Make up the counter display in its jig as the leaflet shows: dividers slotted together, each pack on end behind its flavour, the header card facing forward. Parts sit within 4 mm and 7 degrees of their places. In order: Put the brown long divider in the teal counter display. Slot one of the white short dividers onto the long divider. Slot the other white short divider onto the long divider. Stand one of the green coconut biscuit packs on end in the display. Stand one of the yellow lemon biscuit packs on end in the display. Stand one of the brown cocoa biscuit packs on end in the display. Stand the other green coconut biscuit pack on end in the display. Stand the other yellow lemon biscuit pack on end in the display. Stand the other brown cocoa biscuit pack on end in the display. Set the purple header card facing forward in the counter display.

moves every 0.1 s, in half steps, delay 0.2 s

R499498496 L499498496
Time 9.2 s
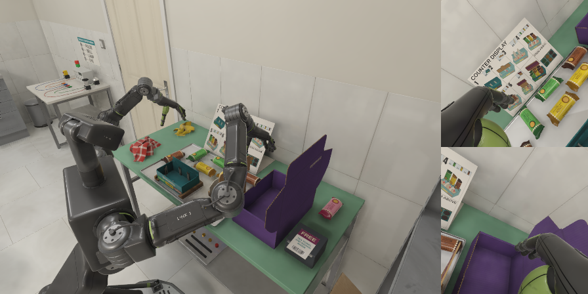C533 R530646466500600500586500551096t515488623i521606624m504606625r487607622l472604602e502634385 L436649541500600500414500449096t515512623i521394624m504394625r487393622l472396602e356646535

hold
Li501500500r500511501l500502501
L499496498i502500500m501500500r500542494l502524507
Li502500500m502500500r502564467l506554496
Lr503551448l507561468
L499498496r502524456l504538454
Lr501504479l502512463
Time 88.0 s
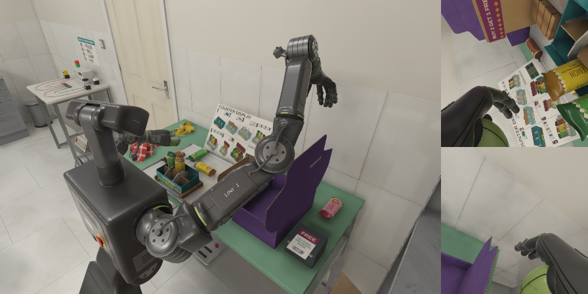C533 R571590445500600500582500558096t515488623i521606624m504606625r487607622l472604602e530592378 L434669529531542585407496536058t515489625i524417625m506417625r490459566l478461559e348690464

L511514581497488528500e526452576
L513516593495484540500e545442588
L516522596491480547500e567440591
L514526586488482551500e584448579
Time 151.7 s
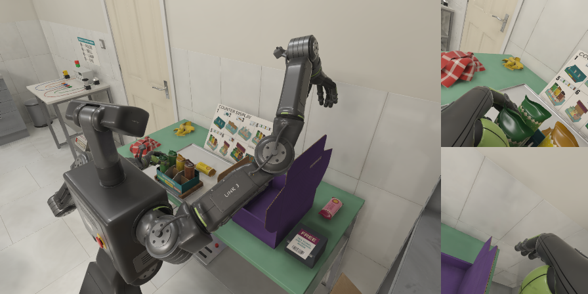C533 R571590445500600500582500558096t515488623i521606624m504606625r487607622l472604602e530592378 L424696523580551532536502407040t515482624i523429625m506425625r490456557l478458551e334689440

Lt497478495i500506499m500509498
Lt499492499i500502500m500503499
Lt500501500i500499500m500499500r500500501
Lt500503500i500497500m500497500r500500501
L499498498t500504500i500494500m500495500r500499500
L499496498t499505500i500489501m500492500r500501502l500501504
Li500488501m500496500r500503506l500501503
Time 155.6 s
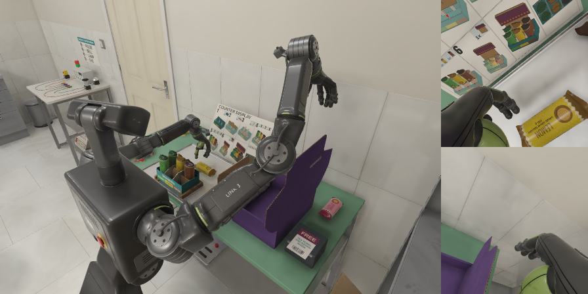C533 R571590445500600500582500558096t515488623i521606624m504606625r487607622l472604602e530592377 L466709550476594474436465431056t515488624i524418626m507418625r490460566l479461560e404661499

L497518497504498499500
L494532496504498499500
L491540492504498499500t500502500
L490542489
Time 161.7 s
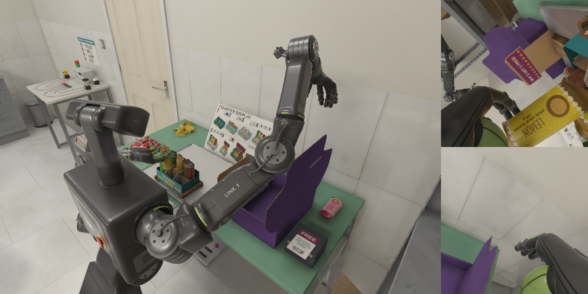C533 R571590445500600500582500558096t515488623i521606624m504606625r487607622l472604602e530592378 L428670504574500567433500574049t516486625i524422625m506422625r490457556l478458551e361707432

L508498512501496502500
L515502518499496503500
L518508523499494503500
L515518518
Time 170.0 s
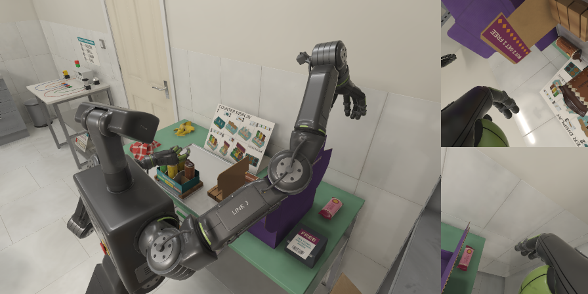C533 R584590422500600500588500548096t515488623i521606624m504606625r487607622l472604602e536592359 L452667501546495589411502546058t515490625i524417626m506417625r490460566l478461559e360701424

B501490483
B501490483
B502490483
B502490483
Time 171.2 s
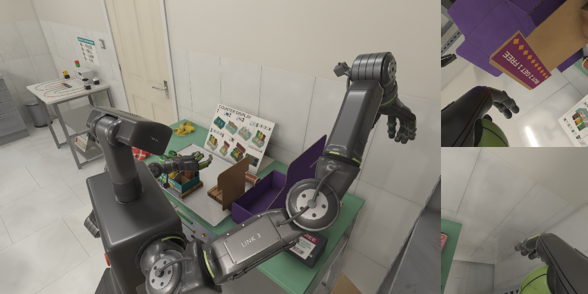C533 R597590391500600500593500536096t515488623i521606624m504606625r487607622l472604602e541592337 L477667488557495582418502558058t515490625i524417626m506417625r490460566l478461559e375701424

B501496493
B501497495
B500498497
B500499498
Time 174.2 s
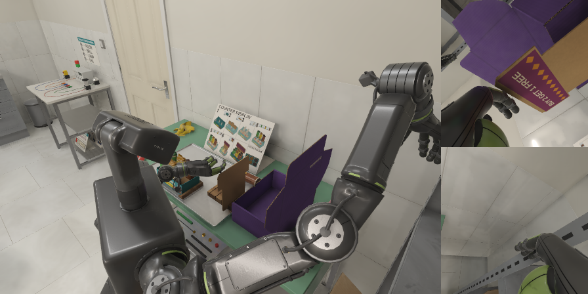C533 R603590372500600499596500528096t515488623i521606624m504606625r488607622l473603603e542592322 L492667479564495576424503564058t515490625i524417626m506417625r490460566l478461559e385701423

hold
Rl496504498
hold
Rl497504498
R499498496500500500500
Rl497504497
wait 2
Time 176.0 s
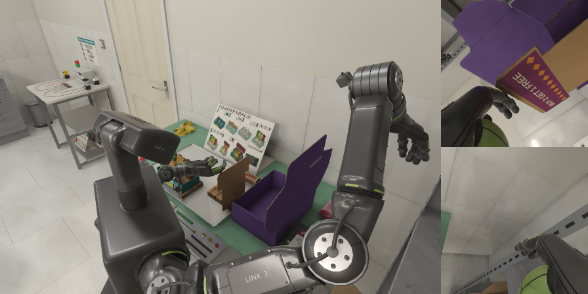C533 R587590372501600499596499528096t515488623i521606624m504606625r488607622l472604602e542591310 L492667478564495576424502565058t515490625i524417626m506417625r490460566l478461559e385701423

hold
R497498500
hold
hold
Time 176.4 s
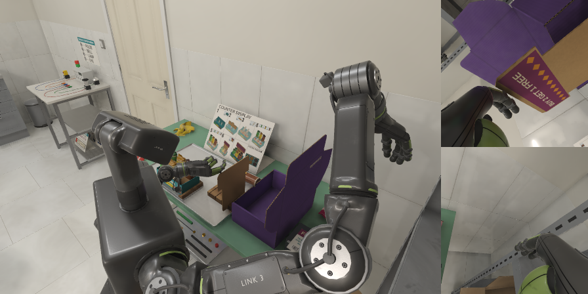C533 R583590372501600499596499528096t515488623i521606624m504606625r488607622l472604602e541590309 L492667478564495576424502565058t515490625i524417626m506417625r490460566l478461559e385701424

R498498497
L497498500t500504500i500496500m500496500
L499496511498500501500
L498492527494500502500
L500490551485500507500
L500488574476502511500m500499500
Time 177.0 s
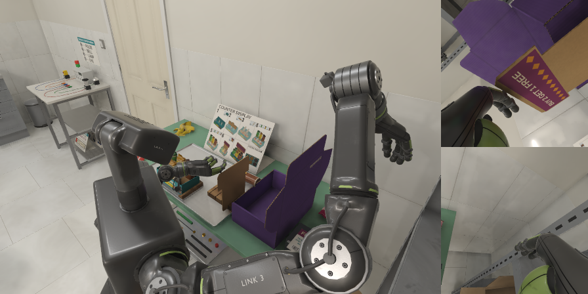C533 R582590372501600500596499528096t515488623i521606624m504606625r488607622l472605602e541590308 L492666480564496576424503565065t515493625i524413626m506414625r490460566l478461559e386701427

L498488588465500517500e527478606
L497492589456498522500e530466612
L499498580450494524500
L502504570446490525500
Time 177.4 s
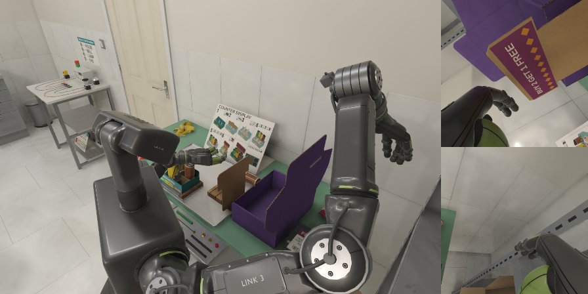C533 R582590372501600500596499528096t515488623i521606624m504606625r488607622l472605602e541590308 L492665497564519575423508564066t515494625i524413626m506413625r490460566l478461559e392696448

L504510560447486524500
L508516552449482522500
L513522543449476520500
L518526536450472517500
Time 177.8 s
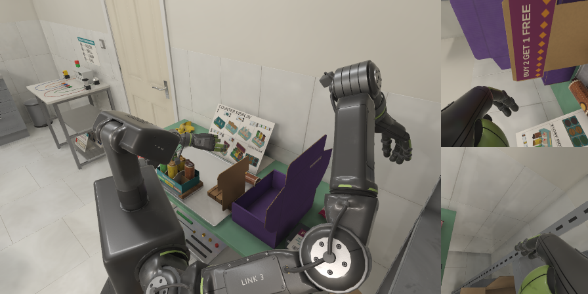C533 R582590372501600499596499528096t515488623i521606624m504606625r488607622l472605602e541590308 L492669512551557564416517552066t515494625i524413626m506413625r490460566l478461559e397685467

L525530531453468512500
L528534526455464507500
L532538521457460501500e547506511
L534540517459458497500
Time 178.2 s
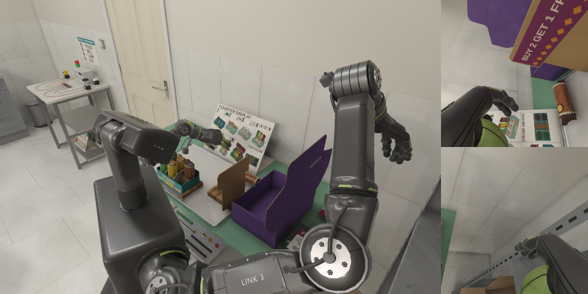C533 R582590372501600499596499528096t515488623i521606624m504606625r488607622l472605602e541590308 L496677520531583547405521525066t515494625i524413626m506413625r490460566l478461559e404678476

L539544510461456490500
L541546506463452486500
L542548502467452480500
L546548500469452476500
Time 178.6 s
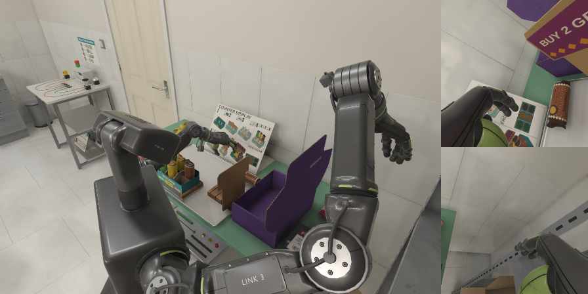C533 R582590372501600499596499528096t515488623i521606624m504606625r488607622l472605602e541590308 L504687523522594527405527486066t515494625i524413626m506413625r490460566l478461559e414684474

L546550497469452474500
L543550494472452474500
L538550493479460476500
L532548495484470480500
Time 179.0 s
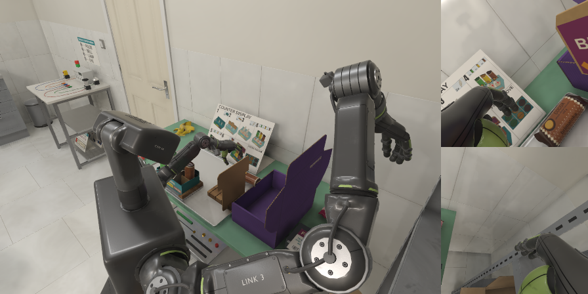C533 R582590372501600499596499528096t515488623i521606624m504606625r488607622l472605602e541590308 L514699523531594513422533446066t515494625i524413626m506413625r490460566l478461559e425695464

L519538498490482487500
L507524499496492495500
L500512500
hold
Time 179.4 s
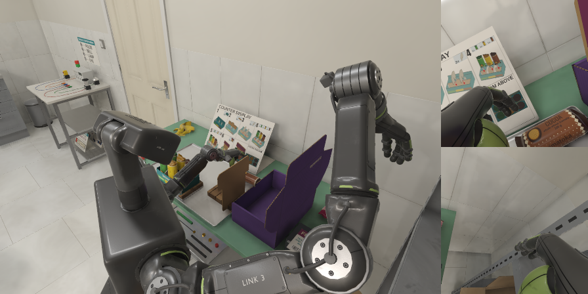C533 R583590372501600499596500528096t515488623i521606624m504606625r488607622l472605602e541590308 L520708522540591509438535429066t515494625i524413626m506413625r490460566l478461559e430700456

hold
hold
L499504496
L500514497502500499500
L502528499
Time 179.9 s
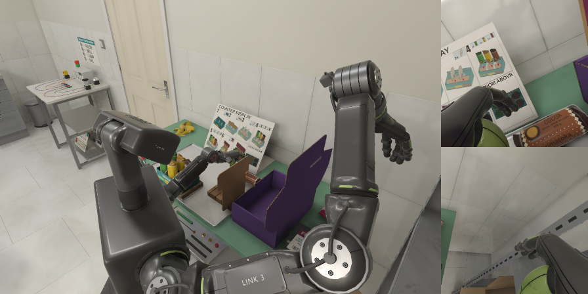C533 R582590372501600499596499528096t515488623i521606624m504606625r488607622l472605602e541590308 L520709523540591510439535429066t515494625i524413626m506413625r490460566l478461559e430700456

L504538502502498499500
L507540505
L508532507502500499500
L507522505
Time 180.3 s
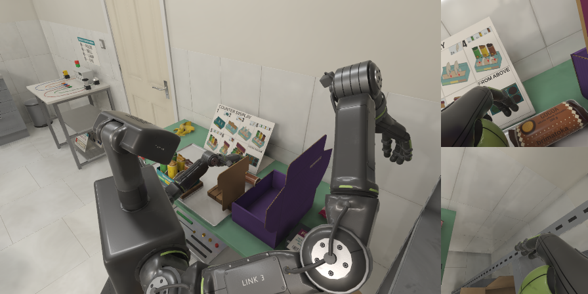C533 R582590372501600499596499528096t515488623i521606624m504606625r488607622l472605602e541590308 L521717523541591511439536429066t515494625i524413626m506413625r490460566l478461559e431701454

L502512503
hold
L499498498
hold
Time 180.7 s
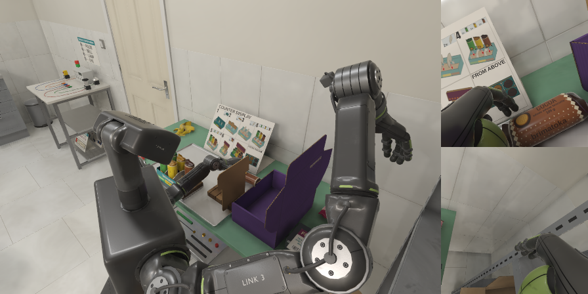C533 R583590372501600499596500528096t515488623i521606624m504606625r488607622l472605602e541590308 L522721524541590511439536429066t515494625i524413626m506413625r490460566l478461559e431701454

hold
Lt500495500i500505500m500505500
hold
Lm500505500
Lt500496500i500505500m500505500
Lt500496500i500505500m500505500
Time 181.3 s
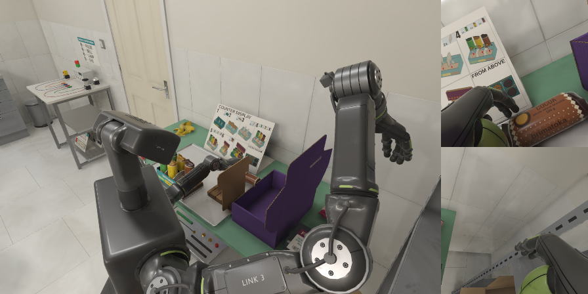C533 R582590372501600499596499528096t515488623i521606624m504606625r488607622l472605602e541590308 L522721524541590511439536429058t515490625i524417626m506417625r490460566l478461559e431701454

Lt500496500i500505500m500505500
Lt500501500i500501500m500501500
Lt500490499i500505499m500505499r500500499l500500499
Lt501478497i499510499m500510498r500500497l500500497
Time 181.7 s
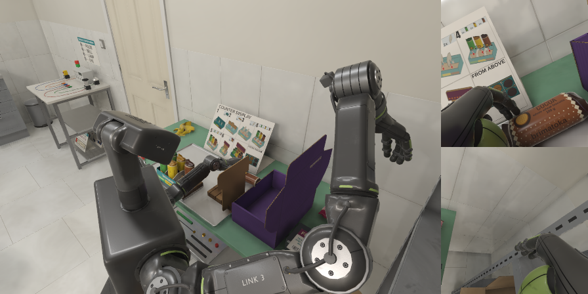C533 R582590372501600499596500528096t515488623i521606624m504606625r488607622l472605602e541590308 L522721524541590511439536429053t515489625i524421626m506420626r490460566l478461559e431701454

Lt502469494i499514498m500514496l501500497
L499492498t502471494r500500497
L499484498t502470493i499516497m499516496r500500497l501499498
L493470498498496501500l501500498e510498500
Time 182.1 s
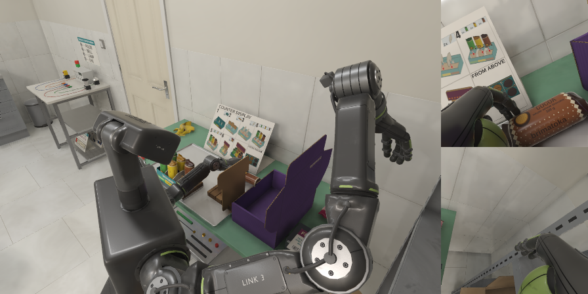C533 R582590372501600499596500528096t515488623i521606624m504606625r488607622l472605602e541590308 L522721524541590511439536429049t515486624i524422625m506421625r490460563l479461557e431701454

L483458498495492507500r500500497l500500498e513498500
L465458497493482513500m500516496r500500497l500500498
L442466497491470517500
L423480492493464513500r500499497l500499498
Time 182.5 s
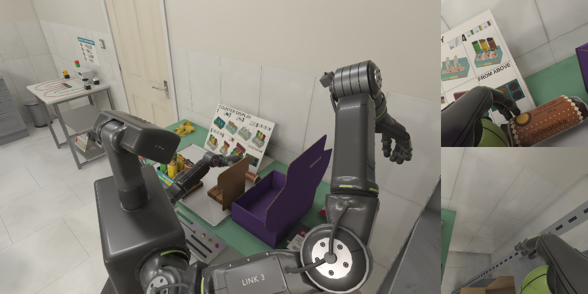C533 R583590372501600499596500528096t515488623i521606624m504606625r488607622l472605602e541590308 L518714524536593511443531424049t515486624i524422625m506421625r490460560l479460554e433701453

L410494489500460503500
L413510487503460495500
L426522487507468489500r499499499l500499499
L449530490509478488500
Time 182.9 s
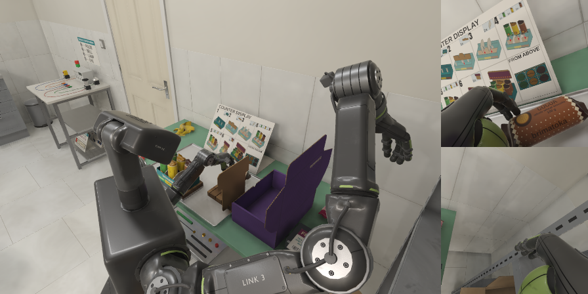C533 R582590372501600499596500528096t515488623i521606624m504606625r488607622l472605602e541590308 L503712523529594517463527411049t515486624i524422625m506421625r491459557l479459552e430704448

L472532494505488493500
L490526497502494496500r500498499
L499516498
L499508498500500500500
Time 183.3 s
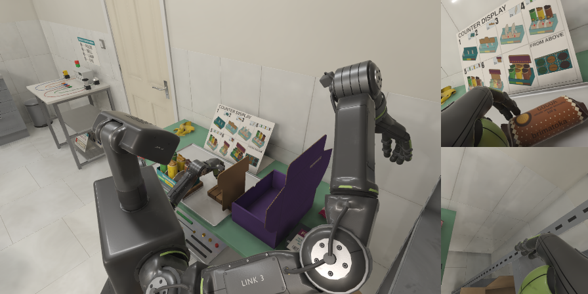C533 R582590372501600500596499528096t515488623i521606624m504606625r488607622l472605602e541590308 L494719522532591525477533408049t515486624i524422625m506421625r490458556l478458551e424709435

hold
hold
hold
hold
Lt501485498i499508499m500508498
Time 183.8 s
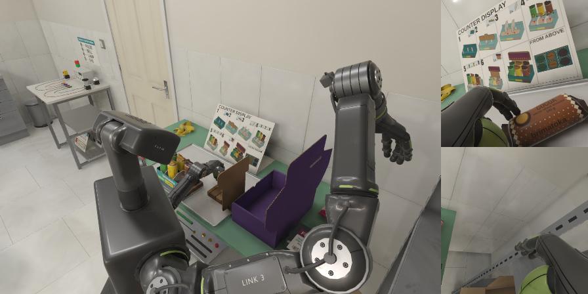C533 R582590372501600499596500528096t515488623i521606624m504606625r488607622l472605602e541590308 L494721522532591525478533408049t515486624i524422625m506421625r490457556l478458551e424710434

Lt499500500i500501500m500501500
Lt500502500i500498500m500498500
Lt500503500i500496500m500496500
Lt500508500i500490500m500490500r500501502l500501501
Lm500492500r500503503l500502504
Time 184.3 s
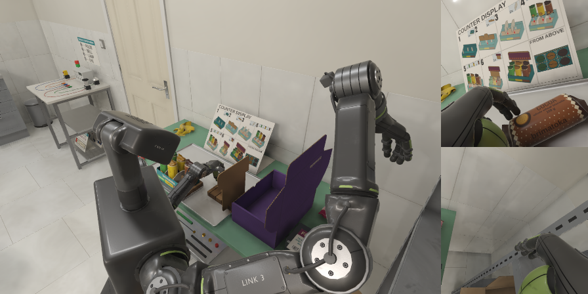C533 R582590372501600499596500528096t515488623i521606624m504606625r488607622l472605602e541590308 L494721522532591525478533408054t515489624i524420625m506419626r490457556l478458551e424710434

Lt500504500i500495500m500496500r500501505l500501503
Lr500501503l501501505
Lt500499500r500500502l501501504
L499496498t500499500r500500502l501501504
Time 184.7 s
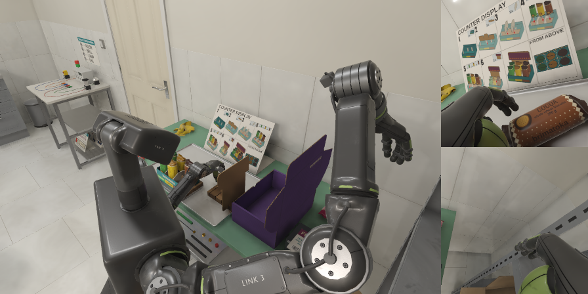C533 R583590372501600500596500528096t515488623i521606624m504606625r488607622l472605602e541590308 L494721522532591525478533408068t515495624i524412626m506412626r490459560l478460555e424710434

Lr500500502l500500502
Lr500500502l500500502
Lr500500502
Lr500500502
L499492498r500500502
L498484494
L497472490r500501501
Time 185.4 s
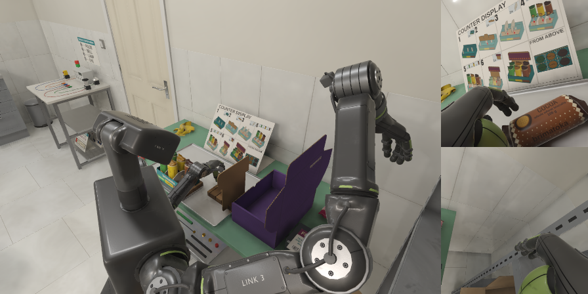C533 R582590372501600499596500528096t515488623i521606624m504606625r488607622l472605602e541590308 L494720522532591525478533408067t515494624i524412626m506412626r490459564l478461560e424710434

L499462486501504502500
L505460483504512505500
L513466484505524509500
L520478490508538514500
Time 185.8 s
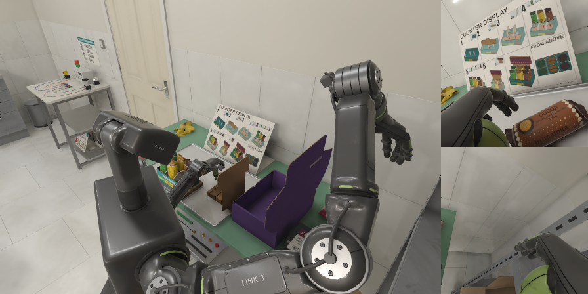C533 R582590372501600499596500528096t515488623i521606624m504606625r488607622l472605602e541590308 L494714520532591525476534409067t515494624i524412626m506412626r490460566l478461560e423709436

L522490493512548519500
L518498494512554521500
L512498496513558523500
L506496495515558522500
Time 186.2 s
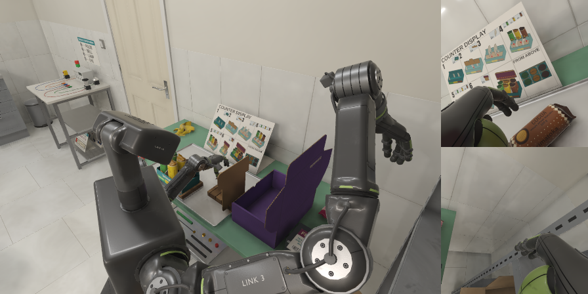C533 R583590372501600500596500528096t515488623i521606624m504606625r488607622l472605602e541590308 L498711518528593523446535423067t515494624i524412626m506412626r490460566l478461560e415704448

L501498494512558521500
L501496494510558523500
L499494496512558521500
L498492494512558521500
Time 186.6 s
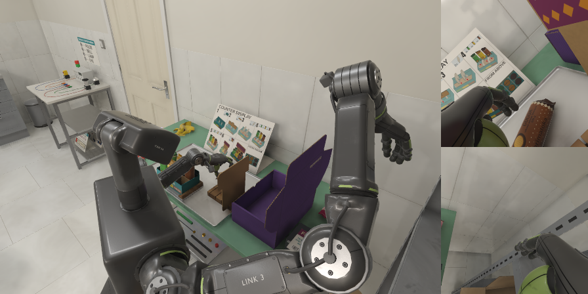C533 R582590372501600499596499528096t515488623i521606624m504606625r488607622l472605602e541590308 L499711517521595521414528457067t515494624i524412626m506412626r490460566l478461560e404691464

L498492494510558523500
L498492494510558523500
L498492494510558523500
L498492494509558521500
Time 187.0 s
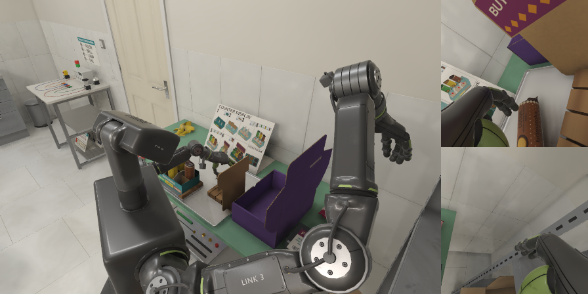C533 R582590372501600499596499528096t515488623i521606624m504606625r488607622l472605602e541590308 L499710516513597522401513500067t515494624i524412626m506412626r490460566l478461560e403678475

L498490494507558522500
L499490493509558524500
L502490493510558523500
L507490492509560521500
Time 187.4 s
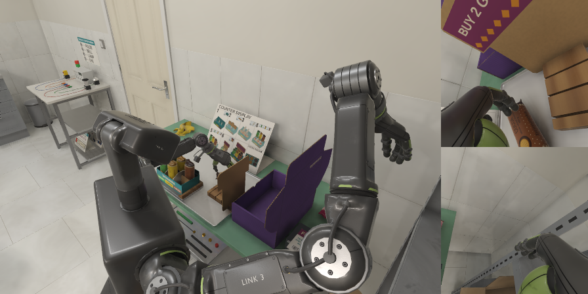C533 R582590372501600499596499528096t515488623i521606624m504606625r488607622l472605602e541590308 L498709515506597524409495542067t515494624i524412626m506412626r490460566l478461560e411671482

L509490493506560521500
L512488493506558521500
L515488493508558519500
L522488493506560518500
